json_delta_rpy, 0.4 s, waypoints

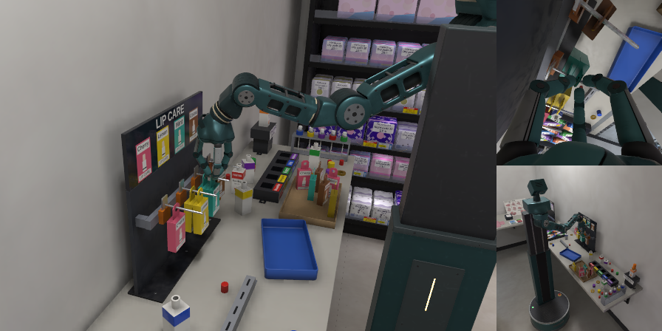R -139 581 249, 0 3 -100, -2 -100 -3, 14, tips 0 -15 153, 13 8 153, -13 8 153. Base. Camera -1055 246 708, 88 23 -41, 28 -96 5

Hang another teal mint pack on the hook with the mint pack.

{"arm": {"position": {"x": 0.0, "y": -1.4, "z": 8.8}, "rotation": {"roll": -0.1, "pitch": 0.0, "yaw": 0.0}, "thumb": {"thumb_x": 0.0, "thumb_y": -2.2, "thumb_z": 0.6}, "index": {"index_x": 0.0, "index_y": -0.5, "index_z": -0.3}, "middle": {"middle_x": 0.0, "middle_y": -0.5, "middle_z": -0.3}}, "base": {"forward": -0.2, "left": 0.0, "turn_left": 0.0}}
